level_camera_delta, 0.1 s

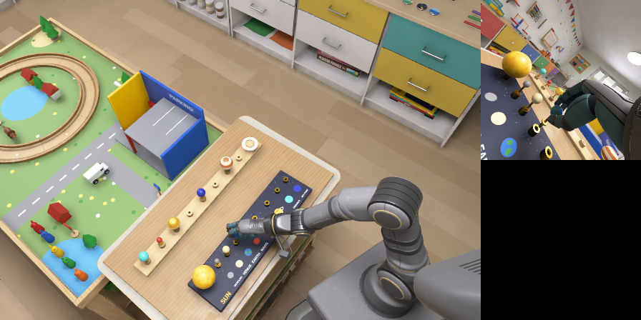R -56 1110 433, -48 88 5, -87 -48 12, 17, tips 13 24 104, 18 54 105, 4 54 105. Base. Camera 1970, -3 85 53, 100 4 0

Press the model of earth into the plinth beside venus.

R499505500499500500485t501507498i500495499m500496499 B500500500
